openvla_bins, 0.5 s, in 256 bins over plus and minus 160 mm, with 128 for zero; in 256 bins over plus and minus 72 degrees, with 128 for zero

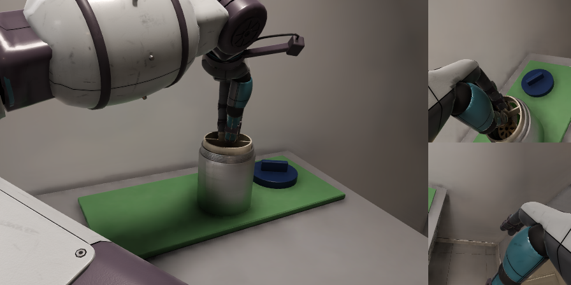R 580 -111 581, -5 92 39, -2 -39 92, 119, tips 21 -14 152, 30 130 154, 6 130 155. L 32 -22 715, -5 90 42, -3 42 -91, 2, tips 21 -45 153, 29 -66 155, 6 -68 154. Base. Camera 423, 5 -92 -39

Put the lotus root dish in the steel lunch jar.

128 128 128 128 128 128 255 128 128 128 128 128 128 128 128 128 127 137 132 128 128 128 0 129 128 129 128 128 128 128 129 128 128 128 128
